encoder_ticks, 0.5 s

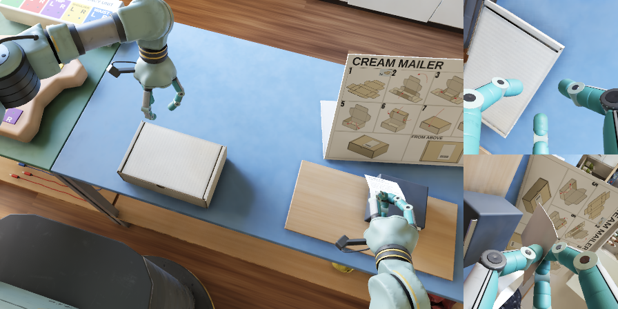R joints -20 52 29 113 69 -54 17, 472 -533 186, 87 -1 -49, 49 0 87, 0, tips 0 -5 144, 5 4 145, -4 5 146. L joints 85 2 -94 46 139 -117 -38, 560 26 154, -28 1 -96, 51 85 -14, 46, tips 0 31 146, 27 -16 146, -27 -16 146. Torso joints 347. Base. Camera 166 -278 921, 39 11 -92, 29 -96 1
1824,2634,2382,3337,2834,1430,2245,0,0,-5,144,5,4,145,-4,5,146,3013,2070,980,2577,3630,717,1617,46,0,31,146,27,-16,146,-27,-16,146,347,0,0,2048

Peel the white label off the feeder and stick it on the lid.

2011,2617,2132,3578,2701,1069,2687,46,0,22,123,-30,-17,108,32,-18,106,3013,2070,980,2576,3630,717,1618,45,0,31,146,27,-16,146,-27,-16,146,347,0,0,2048
